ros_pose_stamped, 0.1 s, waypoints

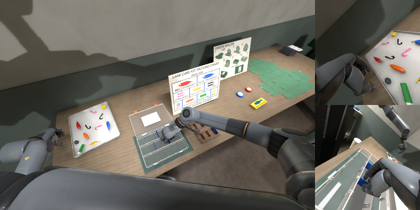R 364 -35 44, -4 6 -100, -52 85 7, 13, tips 17 32 123, 25 62 125, 6 62 124, -13 41 63. L 282 572 98, 4 2 -100, -87 -50 -4, 34, tips 17 -21 123, 26 -72 124, 6 -72 124, -13 -40 66. Base. Head 6 54. Camera 123 8 729, 58 6 -81, 10 -99 0
right_pose: {position: {x: 0.3635, y: -0.0351, z: 0.0443}, orientation: {x: 0.270, y: -0.962, z: -0.033, w: 0.012}}
right_gripper: {position: 0.0132}
right_thumb: {thumb_x: 0.0171, thumb_y: 0.0322, thumb_z: 0.1235}
right_index: {index_x: 0.0249, index_y: 0.0619, index_z: 0.1247}
right_middle: {middle_x: 0.0056, middle_y: 0.0619, middle_z: 0.1244}
right_ring: {ring_x: -0.0132, ring_y: 0.0407, ring_z: 0.0629}
left_pose: {position: {x: 0.2823, y: 0.5721, z: 0.0976}, orientation: {x: -0.865, y: 0.501, z: -0.010, w: 0.018}}
left_gripper: {position: 0.0340}
left_thumb: {thumb_x: 0.0171, thumb_y: -0.0214, thumb_z: 0.1232}
left_index: {index_x: 0.0258, index_y: -0.0717, index_z: 0.1243}
left_middle: {middle_x: 0.0056, middle_y: -0.0719, middle_z: 0.1241}
left_ring: {ring_x: -0.0131, ring_y: -0.0402, ring_z: 0.0664}
base: {forward: 0.0000, left: 0.0000, turn_left: 0.000}
head: {pan: 0.105, tilt: 0.946}

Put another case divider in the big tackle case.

right_pose: {position: {x: 0.3638, y: -0.0351, z: 0.0628}, orientation: {x: 0.271, y: -0.962, z: -0.032, w: 0.011}}
right_gripper: {position: 0.0135}
right_thumb: {thumb_x: 0.0172, thumb_y: 0.0322, thumb_z: 0.1235}
right_index: {index_x: 0.0253, index_y: 0.0620, index_z: 0.1247}
right_middle: {middle_x: 0.0056, middle_y: 0.0619, middle_z: 0.1239}
right_ring: {ring_x: -0.0132, ring_y: 0.0402, ring_z: 0.0664}
left_pose: {position: {x: 0.2827, y: 0.5720, z: 0.0980}, orientation: {x: -0.865, y: 0.501, z: -0.010, w: 0.018}}
left_gripper: {position: 0.0334}
left_thumb: {thumb_x: 0.0171, thumb_y: -0.0212, thumb_z: 0.1233}
left_index: {index_x: 0.0256, index_y: -0.0719, index_z: 0.1243}
left_middle: {middle_x: 0.0056, middle_y: -0.0721, middle_z: 0.1242}
left_ring: {ring_x: -0.0131, ring_y: -0.0400, ring_z: 0.0677}
base: {forward: 0.0000, left: -0.0001, turn_left: 0.000}
head: {pan: 0.105, tilt: 0.939}
